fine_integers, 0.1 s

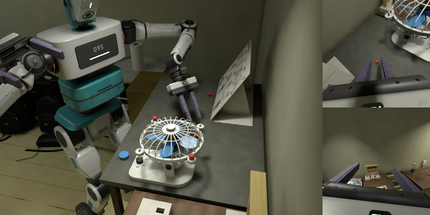R 414 -350 501, 96 22 -15, 20 -97 -14, 128. L 506 177 94, 59 -20 -78, -32 -95 0, 36. Base. Camera 1085 -592 773, -60 59 -54, 73 68 -6
41437,-34974,50140,-22170,-946,-18742,12800,50569,17750,9363,28320,-4686,9879,3591,0,0,0

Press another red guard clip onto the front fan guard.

41439,-35005,50103,-22175,-937,-18746,12800,50388,17986,7064,28345,-4679,9869,3591,-18,3,1
